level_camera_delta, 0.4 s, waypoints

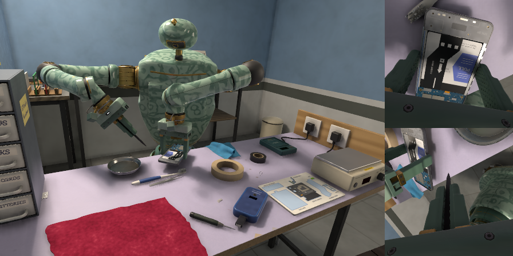R -203 313 786, 67 74 6, -74 67 2, 5. L -48 376 759, 0 100 -1, -95 0 32, 74. Base. Camera 419, 2 34 94, 100 -5 0

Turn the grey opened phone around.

R500500500500500500495 L511500500500439501497
